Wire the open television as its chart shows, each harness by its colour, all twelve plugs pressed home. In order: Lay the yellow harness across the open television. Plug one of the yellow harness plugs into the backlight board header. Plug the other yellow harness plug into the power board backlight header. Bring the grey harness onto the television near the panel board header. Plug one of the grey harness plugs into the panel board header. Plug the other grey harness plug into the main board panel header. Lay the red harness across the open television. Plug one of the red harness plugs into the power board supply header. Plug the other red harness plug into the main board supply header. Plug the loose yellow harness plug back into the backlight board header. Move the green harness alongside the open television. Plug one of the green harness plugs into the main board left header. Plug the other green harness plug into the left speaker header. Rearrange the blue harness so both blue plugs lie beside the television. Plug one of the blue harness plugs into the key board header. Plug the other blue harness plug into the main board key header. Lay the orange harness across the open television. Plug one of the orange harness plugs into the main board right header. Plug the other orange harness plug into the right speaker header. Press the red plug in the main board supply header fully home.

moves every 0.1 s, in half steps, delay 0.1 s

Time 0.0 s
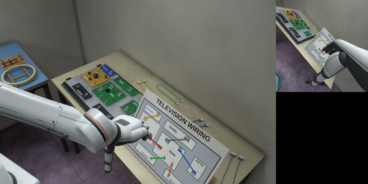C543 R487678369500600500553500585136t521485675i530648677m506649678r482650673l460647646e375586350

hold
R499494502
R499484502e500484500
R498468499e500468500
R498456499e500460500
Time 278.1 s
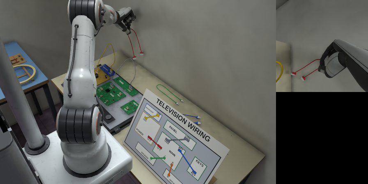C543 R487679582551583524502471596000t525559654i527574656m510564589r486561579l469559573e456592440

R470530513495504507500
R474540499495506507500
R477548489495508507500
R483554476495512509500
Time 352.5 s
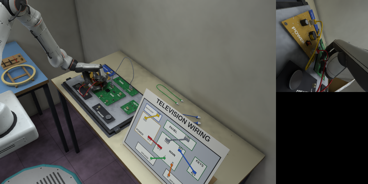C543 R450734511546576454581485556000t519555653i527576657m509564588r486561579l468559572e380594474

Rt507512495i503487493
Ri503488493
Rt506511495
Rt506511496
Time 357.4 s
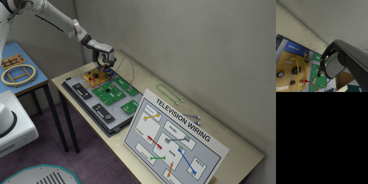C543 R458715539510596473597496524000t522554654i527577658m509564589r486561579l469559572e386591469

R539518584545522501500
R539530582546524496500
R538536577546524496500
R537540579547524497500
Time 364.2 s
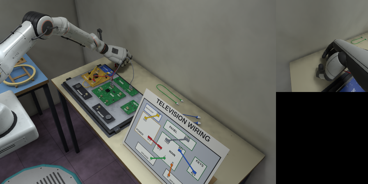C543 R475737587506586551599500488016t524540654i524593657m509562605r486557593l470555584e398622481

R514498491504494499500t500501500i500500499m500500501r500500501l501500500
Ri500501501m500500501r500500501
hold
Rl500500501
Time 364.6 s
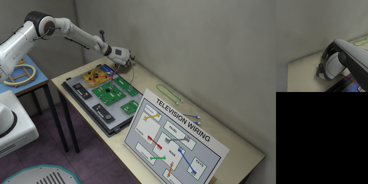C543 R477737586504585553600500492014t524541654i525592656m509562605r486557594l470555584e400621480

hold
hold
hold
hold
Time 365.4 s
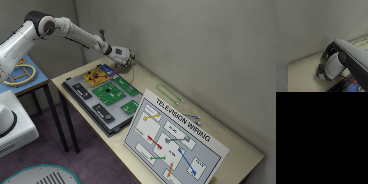C543 R478735586505585553600500492017t524539654i525594656m509562605r486557594l470555585e400620480

R519464482490498501500
R524470472484496500500
R526472468483494501500
R525476464480494504500
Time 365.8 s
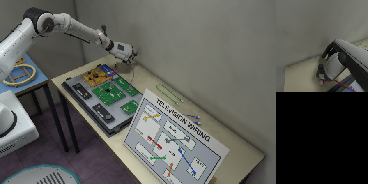C543 R483728582504589545600499493017t524539654i525594656m509562605r486557594l470555585e401615477

R520480468483496501500
R512486477487496500500
R505494488
R502496496
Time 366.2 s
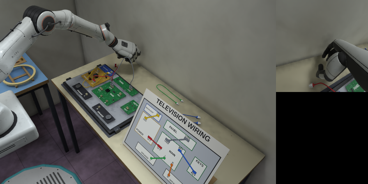C543 R486725576501594535600500497017t524539654i525594656m509562605r486557594l470555585e402614475

hold
hold
hold
hold
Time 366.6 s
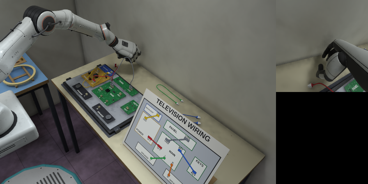C543 R486725575501594535600500497017t524539654i525594656m509562605r486557594l470555585e402614475

hold
hold
hold
hold
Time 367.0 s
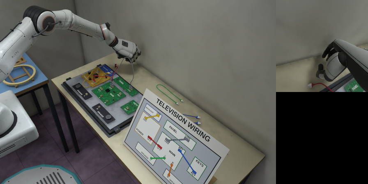C543 R486725575501594535600500497017t524539654i525594656m509562605r486557594l470555585e402614475

R496502495500500497500t500502500
R491506495502500496500t500506500i500496500
R482506497504498492500
R477502498505496491500i500496500
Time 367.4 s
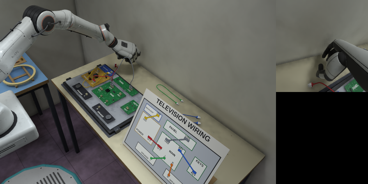C543 R485727575503594535600497497013t524543654i525592656m509562605r486557594l470555585e401613476

R473504499504496489500i500495500
R473506499507496489500
R470506499508494491500t500501500i500495500
R470504499506492492500t500503500i500495500
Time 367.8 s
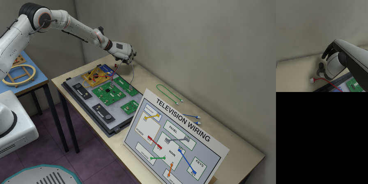C543 R480728576510591539599489500008t524545654i525587656m509562605r486557594l470555585e398610476

R469504500508492494500i500495500
R467508501509490495500t500503500i500495500
R466508503508486501500t500503500i500495500
R464508504509484508500t500504500
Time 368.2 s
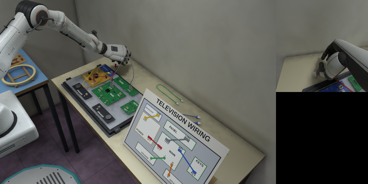C543 R473729576511589544599485506003t524548655i525583657m509562605r486557594l470555585e396608476

R464510504507482515500t500504500i500498500
R466514503505482519500t500504500
R473516499503486519500t500500499i500497499r500500499l500500499
R481520495502490514500t500501500i500499500r499500500l501500500
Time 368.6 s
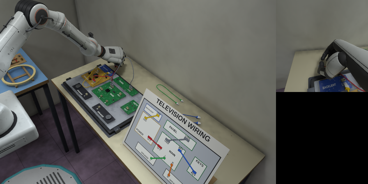C543 R464733578495587549598495519000t524553655i526580657m509562605r486557594l470555585e398607474

R489516496502494509500t500501499i500498499r500500499
R493512495t500502501i500501500r500500501
Rm499500501
R500500497
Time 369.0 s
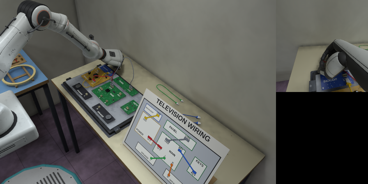C543 R461737578489586549597500523000t524554654i526579657m509562605r486557594l470555585e399608474

hold
Ri500499500
Ri501499500
R496498495
R491500492
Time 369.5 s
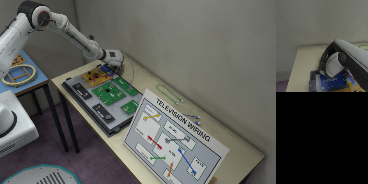C543 R461737578489586549597500523000t524555655i527579657m508561606r486557594l470555585e399608474

R491500492
R496502495
R499504496t500499500i499500500m501500500
R500498497
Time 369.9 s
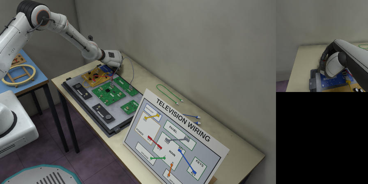C543 R460737577489586549597500523000t525555655i527579657m508561606r486557594l470555585e399608474

hold
Rt499499500
hold
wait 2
R499496498500502500500
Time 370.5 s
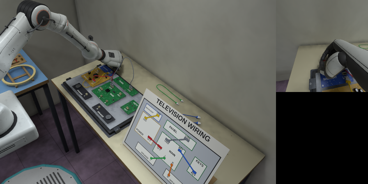C543 R460737577489586549597500523000t525555655i526579657m509561606r486557594l470555585e399608474

R499496498498502501500t499499500
R500494500498504501500
R502494499497506503500
R502494499495508504500
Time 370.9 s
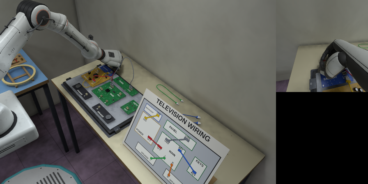C543 R460737577489587548598501520000t524554655i526579657m509561606r486557594l470555585e398607475

R500494497495508504500t501500500
R500496497495508504500
R500498497494510505500
R500498497494510505500
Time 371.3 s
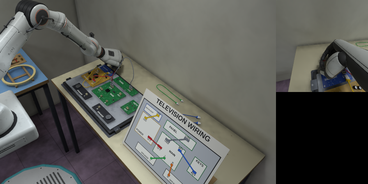C543 R460736577489588546599505514000t525554655i526579657m509561606r486557594l470555585e397607475

R500496497494510505500
R500496497494510505500
R499496498494512508500
R497498497494510508500
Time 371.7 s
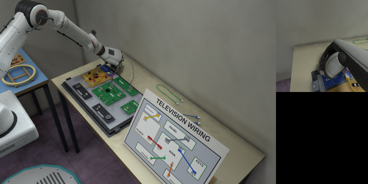C543 R461736577489589543599509506000t525554655i526579657m509561606r486557594l470555585e396608476

R496498498495506504500
hold
hold
hold
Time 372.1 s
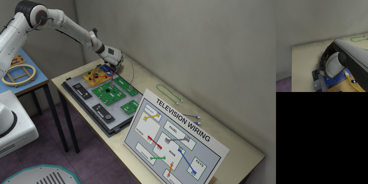C543 R460736577488590541599513501000t525554655i526579657m509561606r486557594l470555585e396609477

hold
R500502500
R503504500
R506502501
R510500502
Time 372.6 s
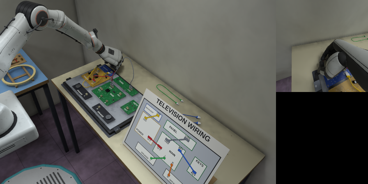C543 R461737578488591541599513501000t525554655i526579657m509561606r486557594l470555585e396610477

R508500504
R508500504
R510502502
R510504502
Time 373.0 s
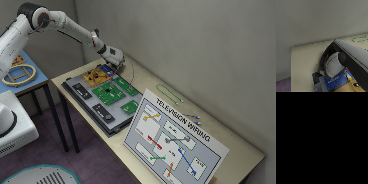C543 R463738579488590541599513501000t525554655i526579657m509561606r486557594l470555585e397611478

R507504502
R507504502
R507502502
R507504502
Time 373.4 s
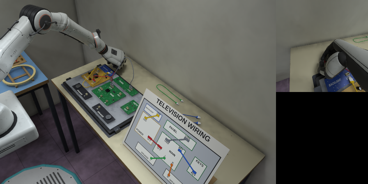C543 R465739580488590541599513501000t525554655i526579657m509561606r486557594l470555585e398614478

R508506501
R508506501
R506502501
R502502499
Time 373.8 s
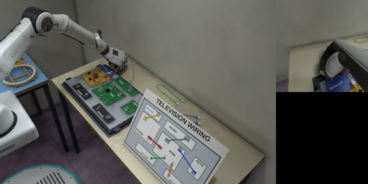C543 R466741581488590541599513501000t525554655i526579657m509561606r486557594l470555585e399616479

R502502499
R502502499
hold
R500500497
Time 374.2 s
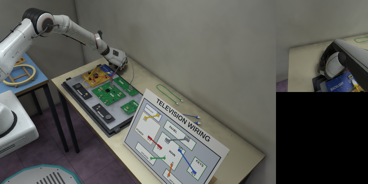C543 R466742581488590541599513501000t525554655i526579657m509561606r486557594l470555585e399618479

hold
hold
hold
R499494496t500499500i500502500
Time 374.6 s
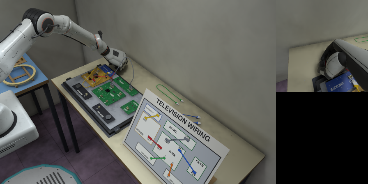C543 R466742581488590541599513501000t525554655i526579657m509561606r486557594l470555585e399618479

R499492496
R499494490
R500498484t500499500
R500498484
